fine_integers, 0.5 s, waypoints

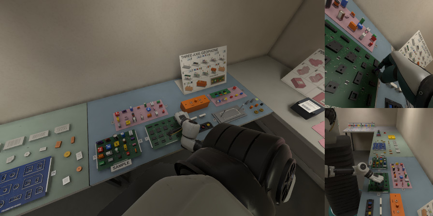R 304 -422 35, 13 -23 -96, 90 -37 21, 0, tips 13 44 122, 16 59 127, 6 45 63, -10 43 56, -22 41 51. Base. Head -41 52. Camera 46 -54 737, 47 -41 -78, -66 -75 0
30377,-42175,3464,24029,15755,-261,0,1332,4373,12180,1575,5855,12652,631,4507,6272,-974,4340,5579,-2229,4135,5061,0,0,0,-7200,8995

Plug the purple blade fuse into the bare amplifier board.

30301,-42259,3225,24130,15740,-437,812,1445,3148,12422,1469,6304,12562,634,4361,7082,-968,4079,6247,-2110,3901,5726,-17,18,0,-7139,8992
